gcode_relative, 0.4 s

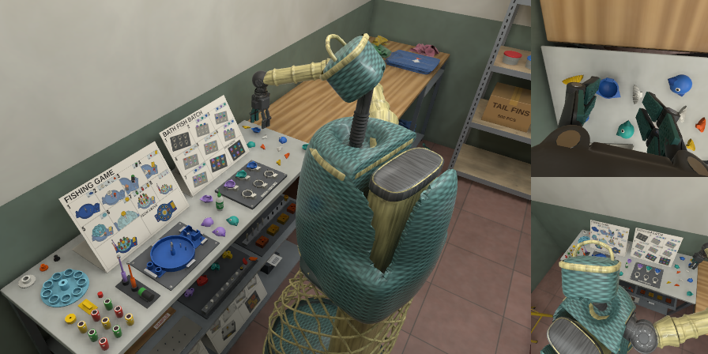R 845 -341 73, -2 1 -100, -100 -3 2, 71. Camera -512 903 1137, 57 -55 -61, -67 -74 3

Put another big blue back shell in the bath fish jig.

G91 G1 X18.4 Y-1.1 Z-8.8 A0.2 B0.0 C3.2 S71.0
